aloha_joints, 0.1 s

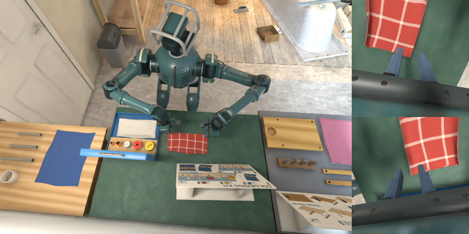R joints 106 20 -96 93 -69 76 -23, 446 13 912, -2 25 -97, 100 7 0, 30. L joints 122 57 -116 106 -63 75 -43, 441 229 911, 2 -26 -97, -100 -7 0, 30. Torso joints 258. Base. Camera 848 110 1899, -44 -7 -89, -13 99 -1
[2.135, 0.998, -2.031, 1.855, -1.106, 1.317, -0.752, 0.28, 1.848, 0.355, -1.672, 1.620, -1.209, 1.321, -0.406, 0.28, 0.258, 0.000, 0.000, 0.000]

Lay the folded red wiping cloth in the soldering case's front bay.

[2.098, 0.988, -2.091, 1.898, -1.157, 1.211, -0.703, 0.28, 1.789, 0.340, -1.706, 1.623, -1.263, 1.267, -0.427, 0.28, 0.259, 0.000, 0.000, 0.000]
